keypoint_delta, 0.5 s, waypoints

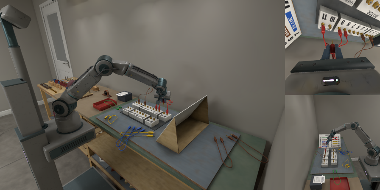R 141 459 1042, 17 77 61, -94 -5 33, 16. Base. Camera 629, -1 36 93, 100 4 0

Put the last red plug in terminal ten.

R484564510523475512556479506 B500500500
